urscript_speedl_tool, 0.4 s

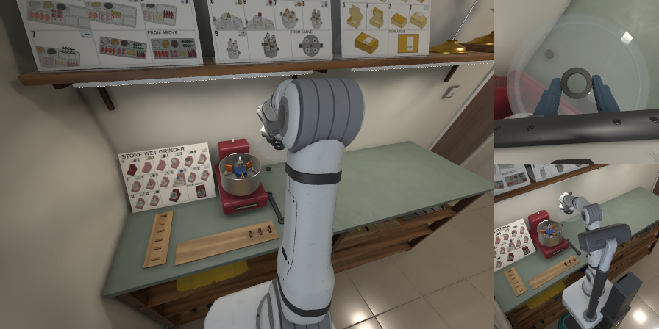R 145 424 673, 30 86 41, 81 0 -59, 41. Base. Camera 731, 0 63 78, 100 0 0

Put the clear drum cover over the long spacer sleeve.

speedl(in_tool([-0.159, -0.163, -0.134, 0.00, 0.00, 0.00]), a=5)
rq_move(184)
set_base([0.000, 0.000, 0.000])
